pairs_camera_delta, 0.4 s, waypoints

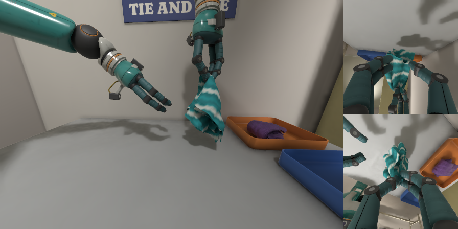R 101 -108 319, 7 98 18, 85 -15 50, 0, tips 0 -7 145, 12 6 146, -12 5 147. L -23 -33 333, 76 61 22, -6 -27 96, 34, tips 0 26 145, 12 -25 146, -12 -25 147. Base. Head 6 17. Camera 207, 0 -96 -29

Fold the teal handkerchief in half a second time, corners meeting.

R: position x=+0 y=+0 z=+0 rotation rx=+0.0 ry=+0.1 rz=+0.0 thumb thumb_x=+0 thumb_y=+15 thumb_z=-8 index index_x=+0 index_y=-11 index_z=-5 middle middle_x=+0 middle_y=-13 middle_z=-6 | L: position x=+11 y=-3 z=-9 grip=-6 thumb thumb_x=+0 thumb_y=-3 thumb_z=-1 index index_x=+0 index_y=+2 index_z=+0 middle middle_x=+0 middle_y=+2 middle_z=+0 | base forward=+0 left=+0 turn_left=+0.0
